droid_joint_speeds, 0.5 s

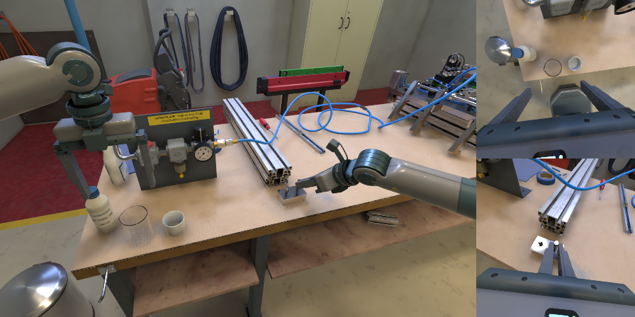R joints 47 72 -55 115 -124 48 29, 659 -392 68, 67 23 -70, 31 -95 -1, 11. L joints 99 30 -83 98 99 -101 70, 602 123 230, 0 0 -100, 0 -100 0, 128. Torso joints 594. Camera 140 -26 587, 79 -22 -57, -27 -96 0

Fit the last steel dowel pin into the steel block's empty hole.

[-0.06, -0.02, -0.02, -0.04, -0.07, -0.06, 0.01, 1.00, 0.00, 0.00, 0.00, 0.00, 0.00, 0.00, 0.00, 0.00, 0.000]
